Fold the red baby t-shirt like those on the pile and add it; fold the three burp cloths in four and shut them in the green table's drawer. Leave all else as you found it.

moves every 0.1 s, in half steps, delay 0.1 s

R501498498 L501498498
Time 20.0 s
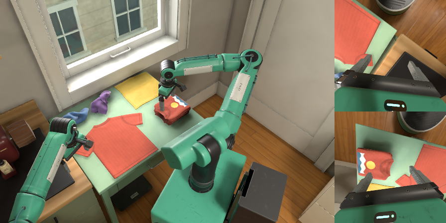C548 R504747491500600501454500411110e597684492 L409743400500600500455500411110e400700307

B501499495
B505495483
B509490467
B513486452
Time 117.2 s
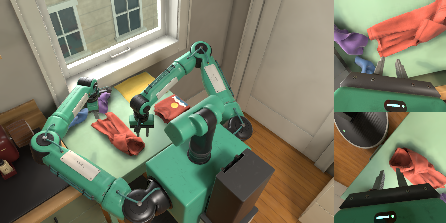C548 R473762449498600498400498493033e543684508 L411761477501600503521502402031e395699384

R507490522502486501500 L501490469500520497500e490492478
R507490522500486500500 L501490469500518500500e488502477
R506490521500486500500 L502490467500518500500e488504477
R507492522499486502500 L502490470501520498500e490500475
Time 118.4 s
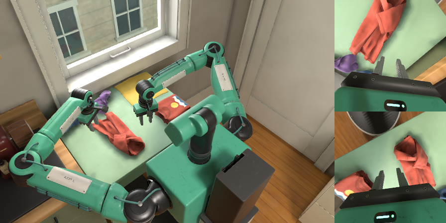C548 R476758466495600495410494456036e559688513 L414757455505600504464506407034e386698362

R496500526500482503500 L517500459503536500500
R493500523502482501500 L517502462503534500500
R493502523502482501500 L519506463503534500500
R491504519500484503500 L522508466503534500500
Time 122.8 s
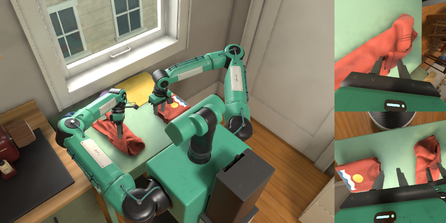C548 R492757482493600494424491436036e583693516 L442781460503585447505447415043e410704406

hold
hold
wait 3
L500498497500500500491
hold
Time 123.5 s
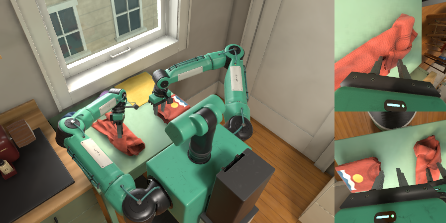C548 R492757482493600494424491436036e583693516 L442781460503585447505447415043e410704406

hold
hold
L501500498500500500488
hold
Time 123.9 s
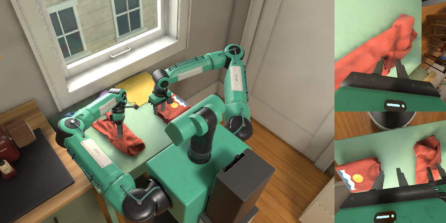C548 R492757482493600494424491436036e583693516 L442781460503585447505447415034e410704406

L500498497
hold
hold
L500498497500500500490
hold
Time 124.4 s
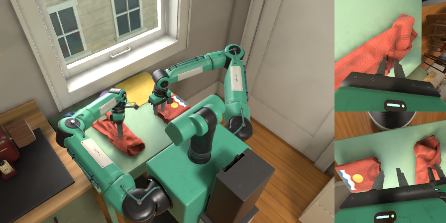C548 R492757482493600494424491436036e583693516 L442781460503585447505447415014e410704406

L500498497501500498497
hold
L500500497500500500500
hold
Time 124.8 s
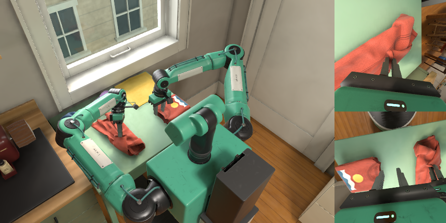C548 R492757482493600494424491436036e583693516 L442781460503585447505447415009e410704406

hold
L501498498500500500495
hold
L500498497
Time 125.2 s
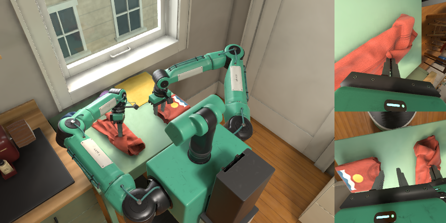C548 R492757482493600494424491436036e583693516 L442781460503585447505447415003e410704406

hold
hold
L500498497502500501490
hold
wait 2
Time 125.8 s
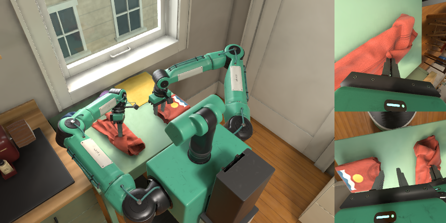C548 R492757482493600494424491436036e583693516 L442781460503585447505447415003e410704406

hold
L498498499
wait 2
L498482493508508499500
L494466489516516500500
